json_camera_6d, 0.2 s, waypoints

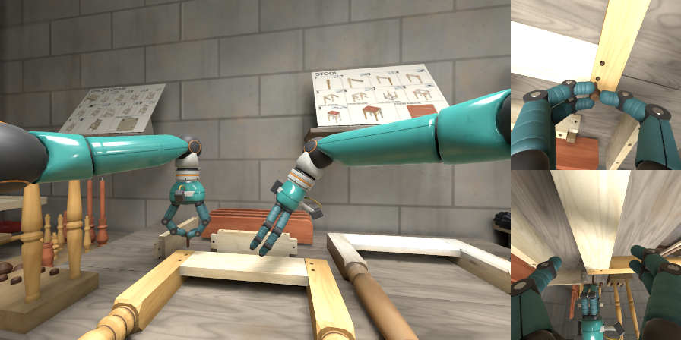R 18 158 448, -54 84 9, -14 1 -99, 97, tips 0 -58 145, 12 56 147, -12 57 147. L -178 175 494, 0 100 0, -100 0 -5, 5, tips 0 13 129, 12 -9 131, -12 -9 131. Base. Head 12 0. Camera 959, 0 -100 -1
{"right": {"position": [0.018, 0.158, 0.448], "rotation": [0.830, 0.547, -0.110, -0.139, 0.012, -0.990], "gripper": 0.097, "thumb": [0.000, -0.058, 0.145], "index": [0.012, 0.056, 0.147], "middle": [-0.012, 0.057, 0.147]}, "left": {"position": [-0.178, 0.175, 0.494], "rotation": [0.051, 0.000, -0.999, -0.999, 0.000, -0.051], "gripper": 0.005, "thumb": [0.000, 0.013, 0.129], "index": [0.012, -0.009, 0.131], "middle": [-0.012, -0.009, 0.131]}, "base": [0.000, 0.000, 0.000], "head": [0.211, 0.008]}

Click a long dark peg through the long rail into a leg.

{"right": {"position": [0.018, 0.158, 0.448], "rotation": [0.830, 0.547, -0.110, -0.139, 0.012, -0.990], "gripper": 0.099, "thumb": [0.000, -0.059, 0.145], "index": [0.012, 0.057, 0.147], "middle": [-0.012, 0.057, 0.147]}, "left": {"position": [-0.183, 0.183, 0.492], "rotation": [0.051, 0.017, -0.999, -0.999, 0.018, -0.051], "gripper": 0.000, "thumb": [0.000, 0.011, 0.128], "index": [0.012, -0.008, 0.130], "middle": [-0.012, -0.006, 0.130]}, "base": [0.000, 0.000, 0.000], "head": [0.211, 0.008]}
